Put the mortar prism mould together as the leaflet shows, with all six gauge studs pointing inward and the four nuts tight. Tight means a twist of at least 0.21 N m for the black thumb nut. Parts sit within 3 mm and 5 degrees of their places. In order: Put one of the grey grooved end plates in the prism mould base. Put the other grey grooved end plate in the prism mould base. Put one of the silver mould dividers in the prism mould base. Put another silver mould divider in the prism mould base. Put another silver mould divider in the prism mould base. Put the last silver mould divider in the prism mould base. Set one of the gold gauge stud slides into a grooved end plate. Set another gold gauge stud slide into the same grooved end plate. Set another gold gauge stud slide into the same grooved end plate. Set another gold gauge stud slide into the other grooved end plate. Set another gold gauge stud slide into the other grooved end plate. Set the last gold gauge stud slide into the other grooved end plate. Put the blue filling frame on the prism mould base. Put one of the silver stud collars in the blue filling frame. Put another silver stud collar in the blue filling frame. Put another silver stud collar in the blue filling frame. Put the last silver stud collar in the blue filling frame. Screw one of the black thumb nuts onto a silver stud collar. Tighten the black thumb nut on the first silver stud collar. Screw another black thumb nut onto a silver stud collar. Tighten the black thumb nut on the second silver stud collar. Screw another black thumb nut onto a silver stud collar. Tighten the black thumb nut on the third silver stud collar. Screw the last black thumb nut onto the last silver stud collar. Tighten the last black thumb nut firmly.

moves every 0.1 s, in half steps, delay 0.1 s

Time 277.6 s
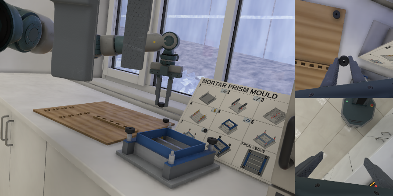C511 R492510307500600500522500598128e449462237 L525562517500600502597500474030e441510532

L522498367496402498500
L521504369496406498500
L521512379496420498500
L518518394496436498500e566430453
L513526424496460498500
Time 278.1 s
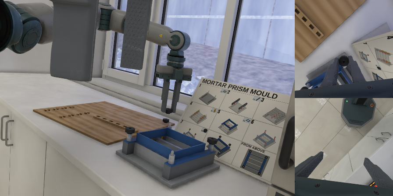C511 R492510307500600500522500598128e449462237 L529562492500600502593499536030e451479526

L507528452496478498500
L503520479
hold
hold
hold
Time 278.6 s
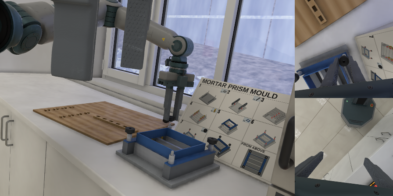C511 R492510308500600500522500598128e449462237 L531567485500600500588500548030e458475522

hold
L497500497
L497504497
L497508497
L498510499
L498510499
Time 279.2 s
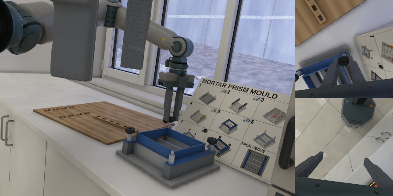C511 R492510307500600500522500598128e449462237 L531568484500600500588500548030e458475522

L498510499
L498510499
L496510498
L496508498
hold
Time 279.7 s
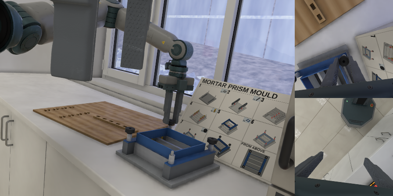C511 R492510307500600500522500598128e449462237 L531570485500600500588500548030e459475521

hold
hold
L496500498500548500500
L496500498500596500500
L496500498500636500500
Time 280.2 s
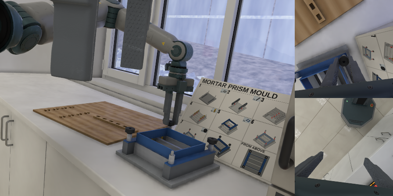C511 R492510307500600500522500598128e449462237 L531571484500600500589500545030e459475521

L496500498500650500500e503516503
L496500498500654500500
L496500498500656500500
L496500498500656500500
L496500498500658500500e504514502
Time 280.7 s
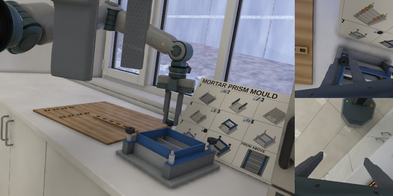C511 R492510307500600500522500598128e449462237 L531571484500600500587500451030e459478522

L496500498502658501500
L496500498500658500500
L496500498500658500500
L496500498500658500500e502510501
L496500498500658500500
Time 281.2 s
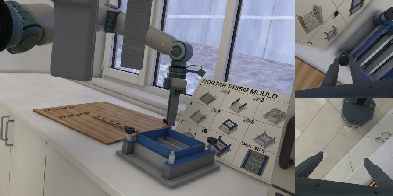C511 R492510307500600500522500598128e449462237 L531571485500600500497500400030e458480523

L496500498501656498500
L496500498501656498500
L496500498501656498500e504508500
L496500498502658501500
L496500498502658501500
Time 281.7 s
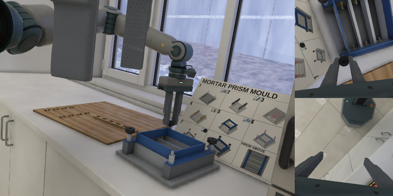C511 R492510307500600500522500598128e449462237 L531571485500600500411500455030e458482524

L496500498500658500500e502508501
L496500498500658500500
L496500498500658500500
L496500498502658501500
L496500498502656501500e505504498
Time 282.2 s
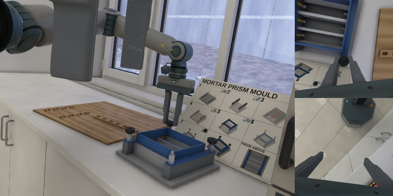C511 R492510307500600500522500598128e449462237 L531571485501600500418500558030e458484524

L496500498502652501500
L496500498500628500500
L496500498502600501510
L496500498502560501500
hold
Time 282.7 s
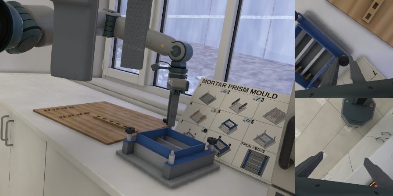C511 R492510307500600500522500598128e449462237 L531571485501600500500500600032e458485524

L498496499500512500500
L498496499500496500500
L498496499500454500500
L496498498500406500500e503500499
L496498498500370500500
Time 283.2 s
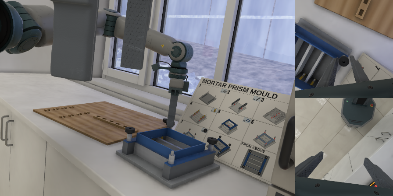C511 R492510307500600500522500598128e449462237 L531572485500600500508500600040e458484524

L496498498500354500500
L497496501501348498500
L498496499501346498500
L496496498499346497500e503496497
L496498498498346499500
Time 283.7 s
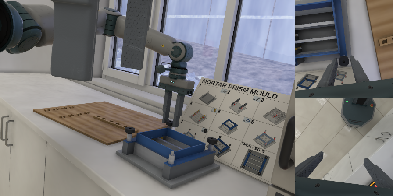C511 R492510307500600500522500598128e449462237 L531572485500600501423500564040e458483524

L496498498498346499500
L496498498500346500500e507490494
L498496499500348500500
L498496499500348500500
L498496499501346498500e507492494
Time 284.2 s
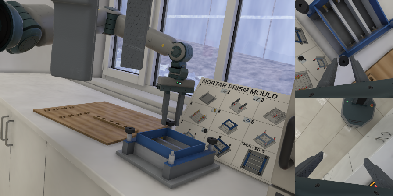C511 R492510307500600500522500598128e449462237 L531572485500600500407500464040e458482523

L498496499501346498500
L496498498501346498500
L496498498500346500500
L496498498498346499500e504490495
L496496498498346499500
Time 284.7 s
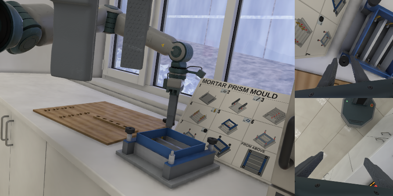C511 R492510307500600500522500598128e449462237 L531572485500600500486500401040e459480523

L496496498501346498500
L496496498500348500500e508488493
L496498498500348500500
L498498499500346500500
L498496499500346500500e508486493
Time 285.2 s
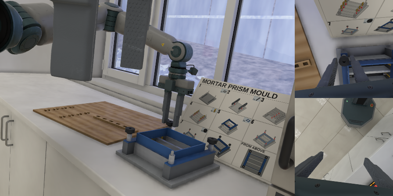C511 R492510307500600500522500598128e449462237 L531572485500600500579500439040e459479523

L498496499500354500500
L496496498500394500500
L496498498500440500500
hold
hold
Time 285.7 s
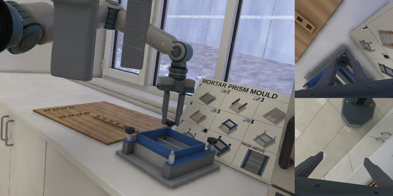C511 R492510307500600500522500598128e449462237 L531571485500600500598500521040e459476522

hold
hold
L497496501500500500460
hold
hold
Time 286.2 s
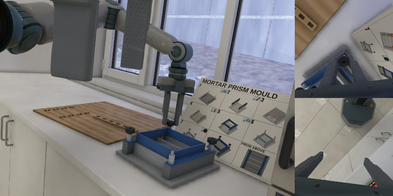C511 R492510307500600500522500598128e449462237 L531572485500600500597500524030e459476522

hold
L496496498501526498500
L496496498501570498500
L496496498502614501500e504508500
L496496498502640501500
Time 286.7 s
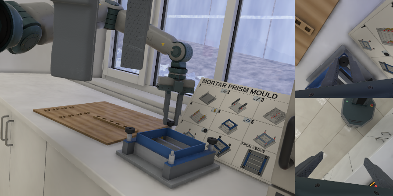C511 R492510307500600500522500598128e449462237 L531572485500600500600500504029e459477522

L496498498502650501500
L496498498500652500500
L497498501500654500500
L497498501502654501500e504508500
L497498501502654501500
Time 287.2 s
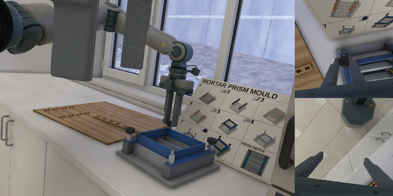C511 R492510307500600500522500598128e449462237 L531572485500600500555500417029e459479523

L497498501502654501500
L498498499502654501500
L498498499502654501500e504508500
L497498501503654499500
L497498501503654499500
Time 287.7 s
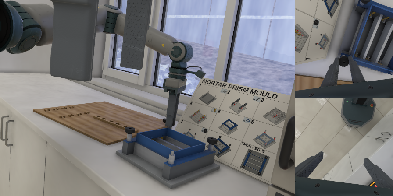C511 R492510307500600500522500598128e449462237 L531572484500600500454500411029e459481523

L497498501503654499500
L497498501503654499500
L498498499503654499500e505504498
L498498499503654499500
L498498499501654498500
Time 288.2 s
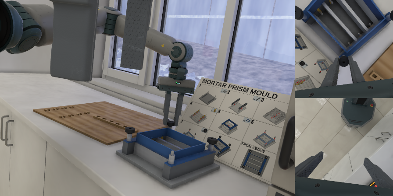C511 R492510307500600500522500598128e449462237 L531572484500600500400500497029e458483524

L498498499501654498500
L498498499501654498500
L498498499501654498500e505506498
L498498499501654498500
L498498499501642498500
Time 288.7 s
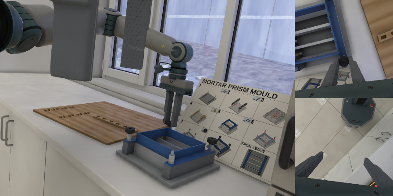C511 R492510307500600500522500598128e449462237 L531572484500600500449500586029e458483524

L498498499501616498500
L498498499501582498511
L498496499501546498500
hold
hold
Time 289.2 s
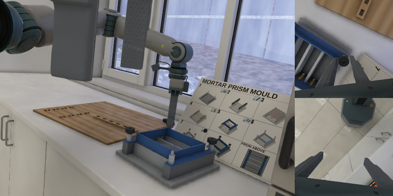C511 R492510307500600500522500598128e449462237 L531572485500600500512500599040e458484524

L496498498500480500500
L496498498500436500500e503500499
L498498499500390500500
L498496499498362499500
L498496499498350499500
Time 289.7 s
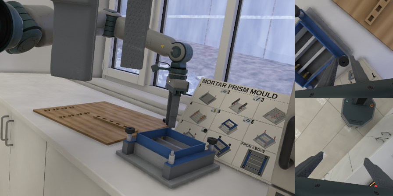C511 R492510307500600500522500598128e449462237 L531572485500600500477500597040e458485524

L499496497498348499500e503494497
L496498498500346500500
L496498498500346500500
L498498499500346500500e507490494
L498496499501346498500
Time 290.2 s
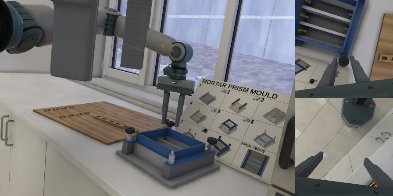C511 R492510307500600500522500598128e449462237 L531572485500600500404500528040e458483524

L498498499501346498500
L496498498500348500500e503494497
L496496498498348499500
L496496498498348499500
L498496499501346498500
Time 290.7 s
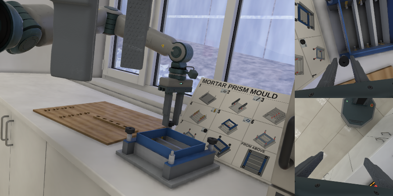C511 R492510307500600500522500598128e449462237 L531572485500600500428500431040e459482523

L498496499501346498500
L496496498500346500500e507490494
L496498498498346499500
L496498498498346499500
L497498501500346500500
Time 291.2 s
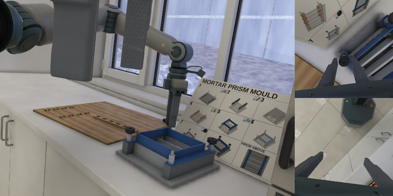C511 R492510307500600500522500598128e449462237 L531572485500600500526500403040e459480523

L498496499500346500500e508486493
L496496498500346500500
L496498498500346500500
L496498498500348500500e508488493
L498496499500368500500
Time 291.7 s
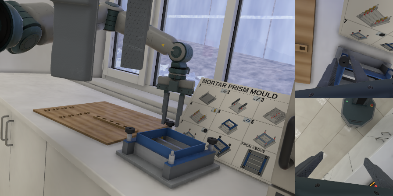C511 R492510307500600500522500598128e449462237 L531572485500600500597500475040e459478522

L498496499500412500500
hold
hold
L496498498
hold
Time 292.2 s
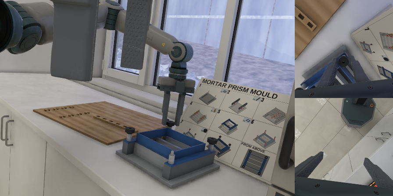C511 R492510307500600500522500598128e449462237 L532572485500600500597500524040e459477522

L496498498500500500460
hold
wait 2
L498496499501506498500
L498496499501542498500
L498496499501588498500
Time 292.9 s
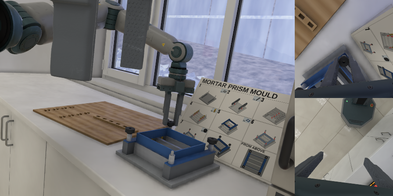C511 R492510307500600500522500598128e449462237 L531572485500600500597500524031e459477522

L498498499501628498500
L498498499501646498500e504510500
L498498499501652498500
L496498498501654498500e504514502
L496498498501654498500
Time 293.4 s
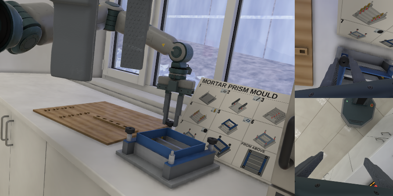C511 R492510307500600500522500598128e449462237 L531572485500600500586500449031e459478522

L496498498501654498500
L496498498500654500500e504510500
L496498498502654501500
L496498498502654501500
L496498498502654501500
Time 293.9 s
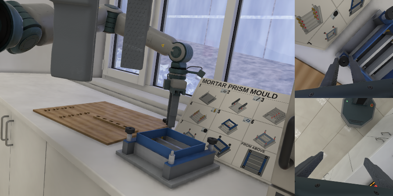C511 R492510307500600500522500598128e449462237 L531572485500600500497500400031e459481523

L496498498502654501500e504508500
L496498500502654501500
L496498500503654499500
L496498500503654499500
L496498500503654499500
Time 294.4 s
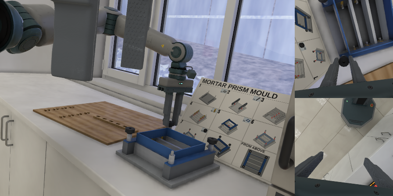C511 R492510307500600500522500598128e449462237 L531572484500600500411500454031e458483524

L496498500503654499500e503504499
L496498500502654501500
L497498501500654500500
L497498501500654500500e505504498
L497498501502654501500
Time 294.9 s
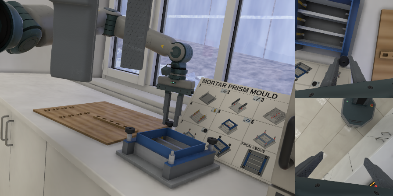C511 R492510307500600500522500598128e449462237 L531572484500600500417500555031e458484524

L497498501502652501500
L497498501502632501500e505504498
L497498501502604501510
L497498501500566500509
hold
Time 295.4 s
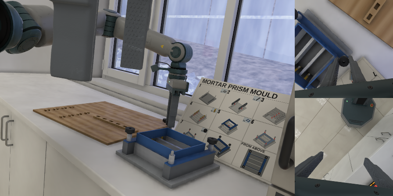C511 R492510307500600500522500598128e449462237 L531572485500600500498500600036e458485524

L498496499501514498500
L497496497501502498500
L497496497501464498500
L497496497500416500500
L496496498500374500500
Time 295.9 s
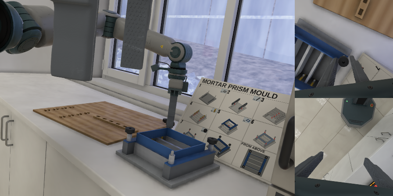C511 R492510307500600500522500598128e449462237 L531572485501600500510500599040e457485525

L496496498500354500500e507488494
L496496498500348500500
L496498498498348499500
L498498499498348499500e506496496
L498498499498346499500
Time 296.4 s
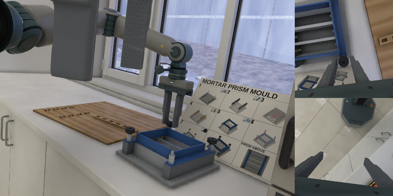C511 R492510307500600500522500598128e449462237 L531572485500600501426500567040e458484524

L498498499500346500500
L497496497500346500500
L497496497501346498500e507490494
L496496498501346498500
L498496499501346498500
